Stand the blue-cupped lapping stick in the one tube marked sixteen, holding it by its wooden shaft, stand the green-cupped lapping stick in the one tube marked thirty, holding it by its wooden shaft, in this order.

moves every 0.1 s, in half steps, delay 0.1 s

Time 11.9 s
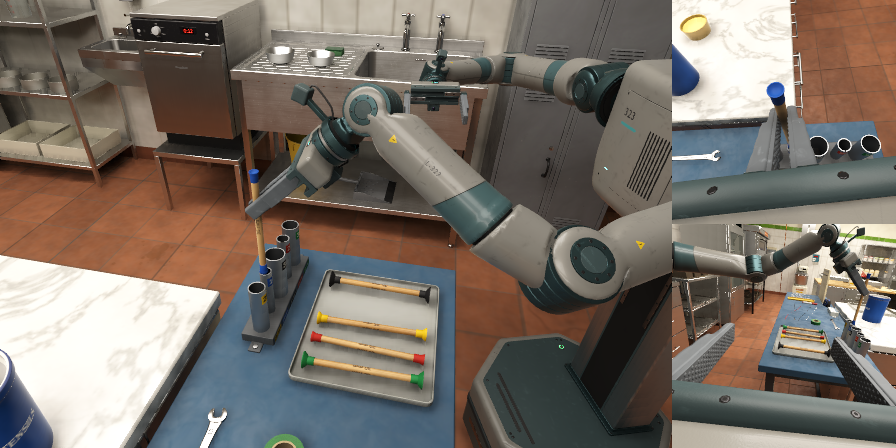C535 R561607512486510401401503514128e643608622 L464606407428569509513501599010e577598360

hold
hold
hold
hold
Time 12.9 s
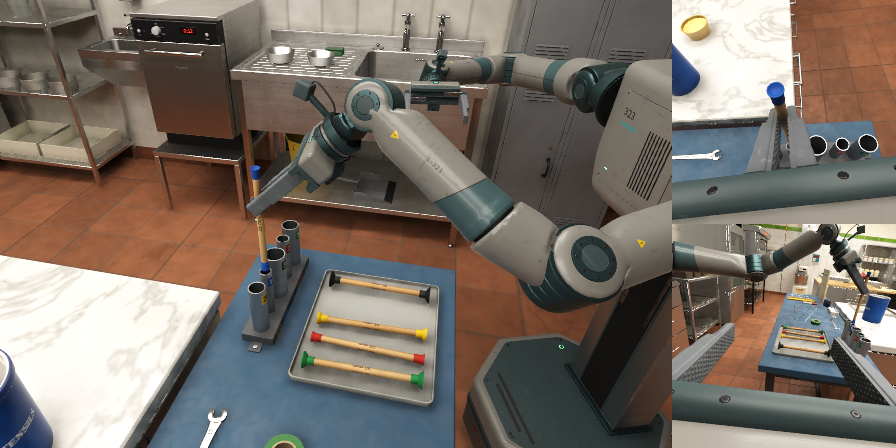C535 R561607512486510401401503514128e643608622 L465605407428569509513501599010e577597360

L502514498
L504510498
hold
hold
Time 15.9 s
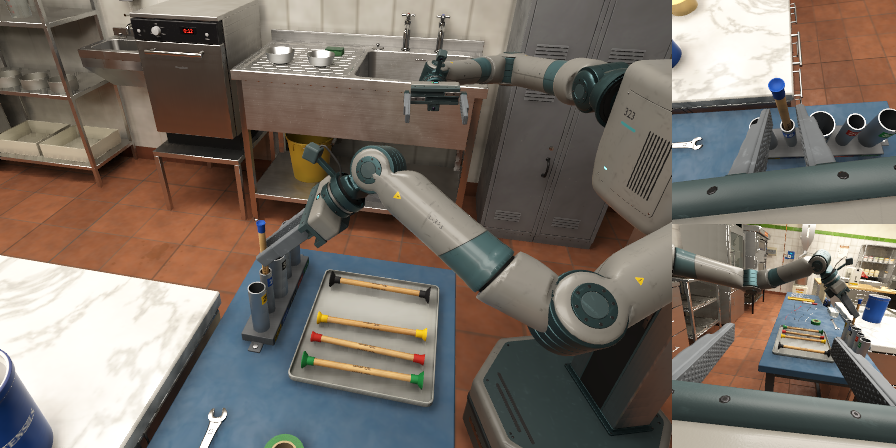C535 R561607512486510401401503514128e643608622 L468629406428569509513501599032e581613355

L576506437500504500503
L586526422
L595540415500504498500
L605546416502504498500
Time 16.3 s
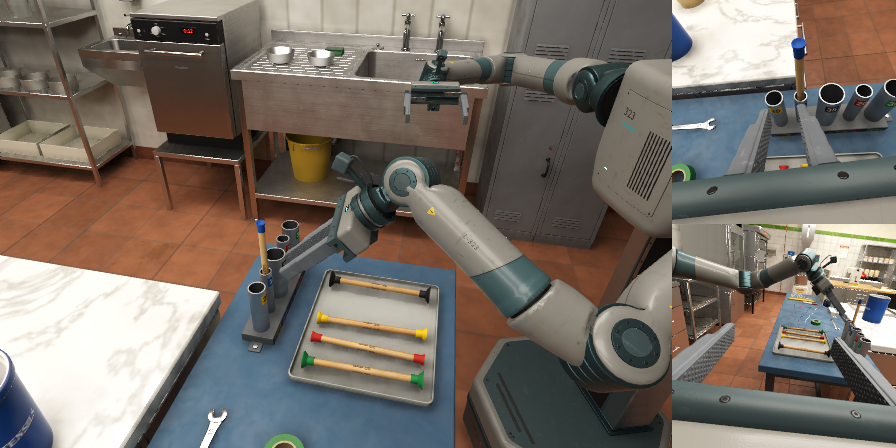C535 R561607512486510401401503514128e643608622 L480630396428569510514501599035e589617343

L612548418502506498504
L618548425
L620548427500504498500
L621554433500504498500
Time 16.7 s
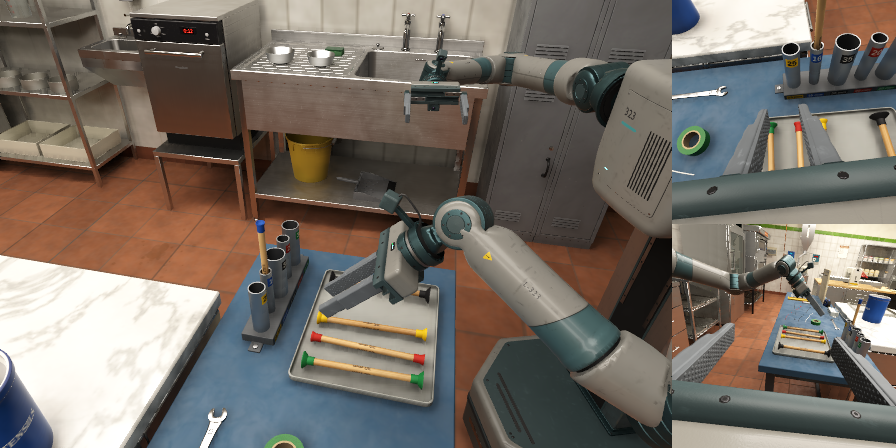C535 R561607512486510401401503514128e643608622 L498638383428569512516500599039e605623326

L619560437500504498504
L610562444500506498500e619518433
L597562451
L576552463
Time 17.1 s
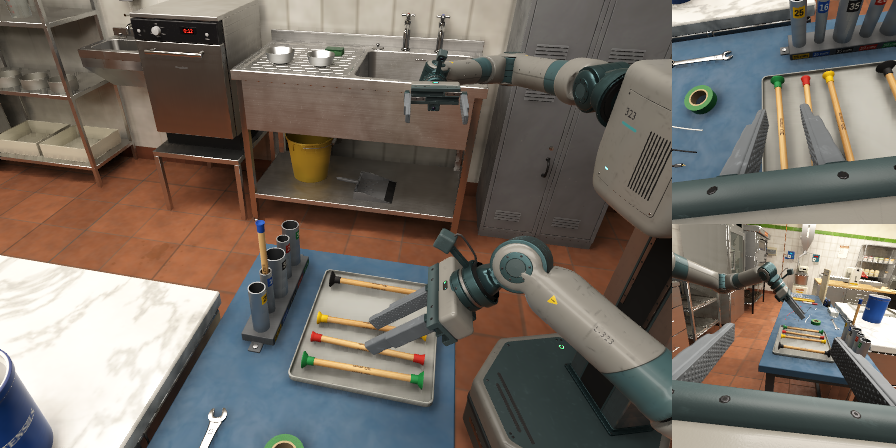C535 R561607511486510401401503514128e643608622 L517647373429569513519500598043e624625313

L553538475
L529522487500502500500
L515510493500502500503
hold
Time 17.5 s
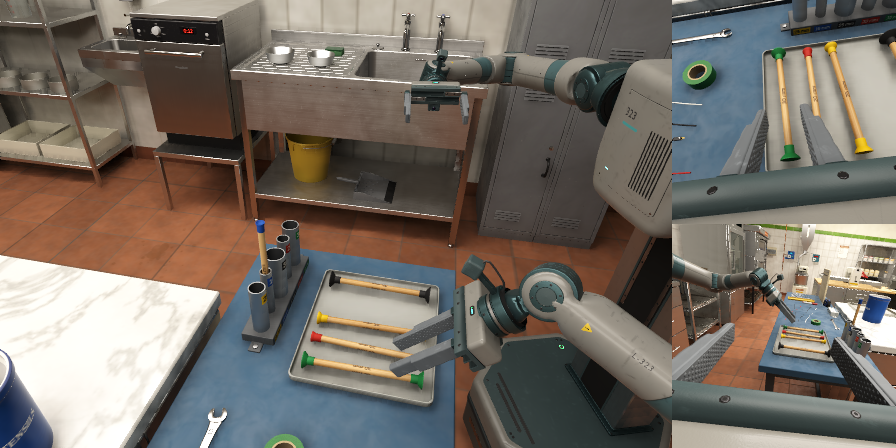C535 R561607511486510401401503514128e643608622 L525654368429569514520500598044e636626307

hold
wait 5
L500498500
hold
hold
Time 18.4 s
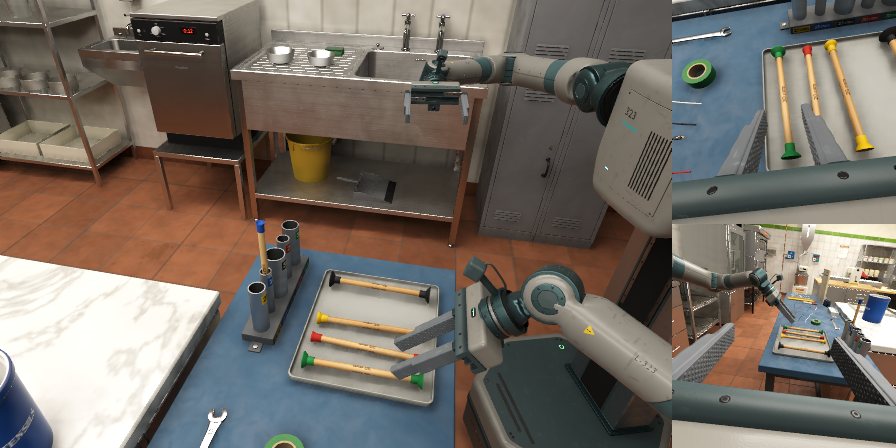C535 R561607511486510401401503514128e643608622 L525654368429569514520500598046e637626306

L502500500
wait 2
L496506502
L490514503500500500494
L477530506
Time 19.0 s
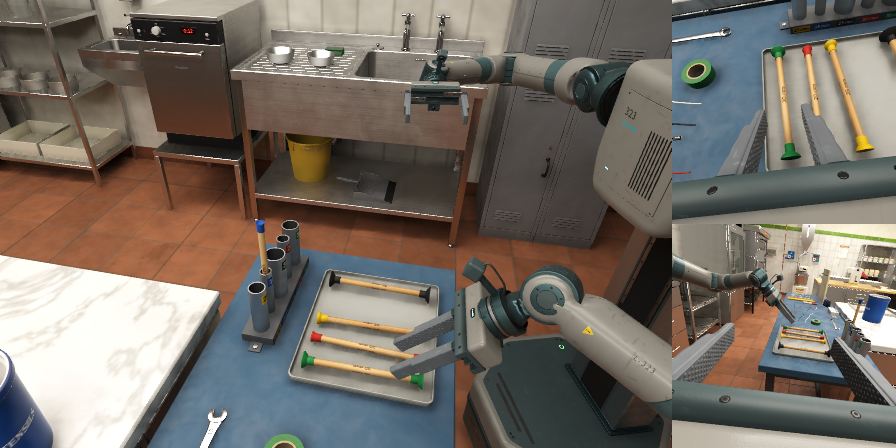C535 R561607511486510401401503514128e643608622 L525654368429569514520500598046e637626307

L467542507500500500488
L463548506
L467546507
L480536504
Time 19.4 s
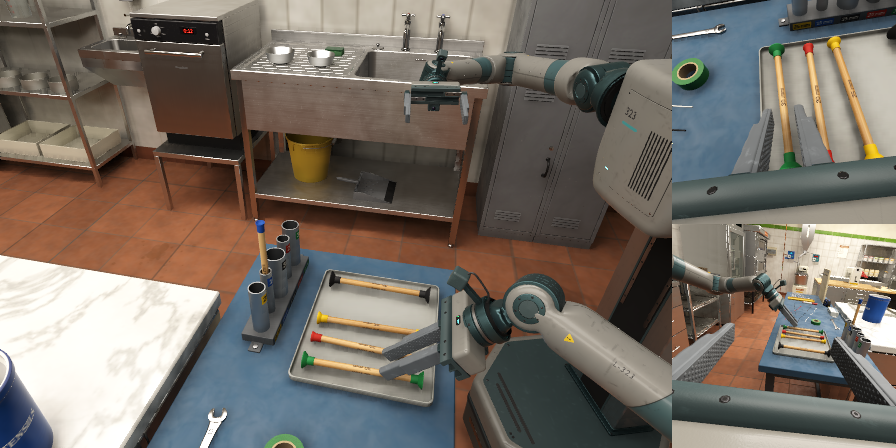C535 R561607511486510401401503514128e643607622 L520661370430570515520500598028e634630310

L488522501
L496510500
hold
hold
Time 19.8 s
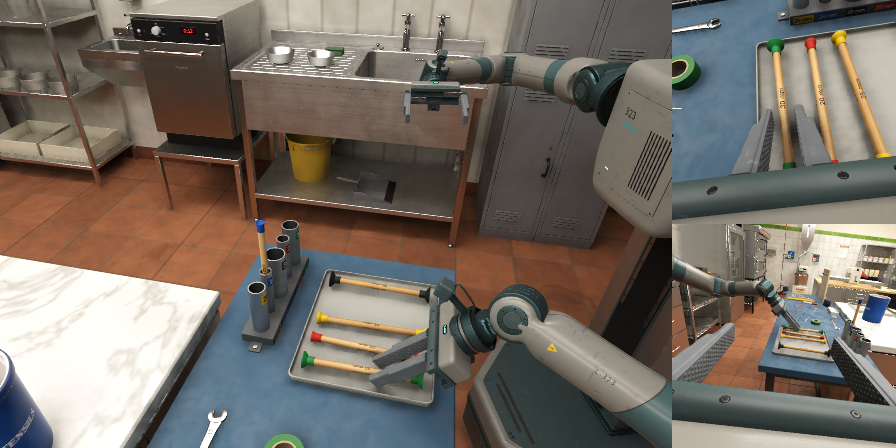C535 R561607511486510401401503514128e643607622 L517666370430570515520500598028e633633311

hold
L502498500500500500472
hold
hold
